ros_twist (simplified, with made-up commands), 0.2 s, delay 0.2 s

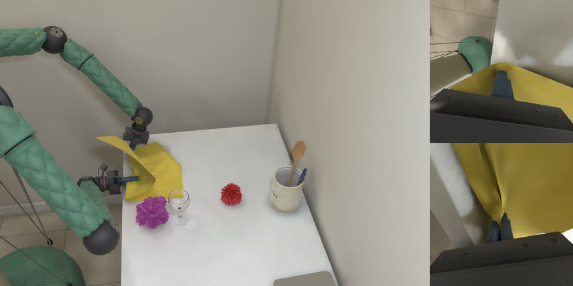R 504 -361 28, 76 -65 -3, 2 -3 100, 4. L 630 -201 16, -30 23 -93, 64 -67 -38, 0. Camera -340 -1418 1446, 59 44 -67, 60 -80 1

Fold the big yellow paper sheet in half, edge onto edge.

right_twist: {linear: {x: -0.017, y: -0.013, z: -0.006}, angular: {x: 0.00, y: 0.04, z: 0.18}}
right_gripper: {position: 0.006}
left_twist: {linear: {x: 0.000, y: 0.000, z: 0.000}, angular: {x: 0.00, y: 0.00, z: 0.00}}
left_gripper: {position: 0.000}
